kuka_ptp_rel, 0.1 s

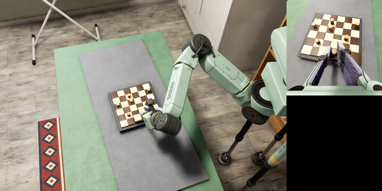R joints 45 114 -86 117 -99 114 130, 704 -32 86, 31 -63 -71, -90 -44 0, 15. Torso joints 581. Base. Camera 736 594 1163, -2 -55 -83, -100 5 -1

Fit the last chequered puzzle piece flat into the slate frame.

PTP_REL {A1 -0.14, A2 -0.18, A3 -0.32, A4 0.09, A5 -0.18, A6 -0.11, A7 0.25}
GRIP(0.0)
